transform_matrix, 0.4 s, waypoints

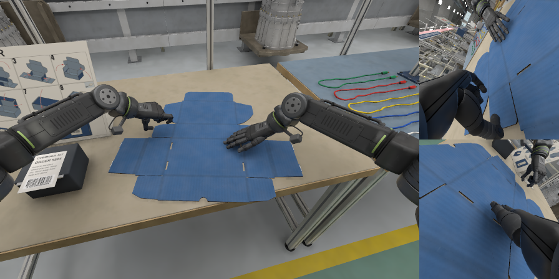R 565 -145 -12, 1 -4 -100, 13 99 -4, 29, tips 46 87 62, 23 123 78, 4 134 79, -15 124 79, -34 104 71. L 643 168 28, 30 -11 -95, -26 94 -20, 28, tips 13 -11 90, 13 -67 91, 5 -36 62, -8 -34 56, -18 -33 50. Base. Head 0 45. Camera 130 -2 472, 71 0 -70, 0 -100 0
right matrix: -0.991 0.131 0.015 0.565 0.130 0.991 -0.044 -0.145 -0.020 -0.041 -0.999 -0.012; gripper: 0.029; thumb: 0.046 0.087 0.062; index: 0.023 0.123 0.078; middle: 0.004 0.134 0.079; ring: -0.015 0.124 0.079; little: -0.034 0.104 0.071
left matrix: -0.917 -0.265 0.300 0.643 -0.310 0.944 -0.114 0.168 -0.253 -0.197 -0.947 0.028; gripper: 0.028; thumb: 0.013 -0.011 0.090; index: 0.013 -0.067 0.091; middle: 0.005 -0.036 0.062; ring: -0.008 -0.034 0.056; little: -0.018 -0.033 0.050
base: 0.000 0.000 0.000
head: 0.002 0.781

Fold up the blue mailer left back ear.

right matrix: -0.992 0.123 -0.018 0.564 0.125 0.983 -0.134 -0.145 0.001 -0.135 -0.991 -0.026; gripper: 0.014; thumb: 0.047 0.087 0.062; index: 0.022 0.117 0.086; middle: 0.004 0.118 0.094; ring: -0.015 0.121 0.081
left matrix: -0.917 -0.265 0.298 0.647 -0.310 0.944 -0.115 0.170 -0.250 -0.198 -0.948 0.026; gripper: 0.029
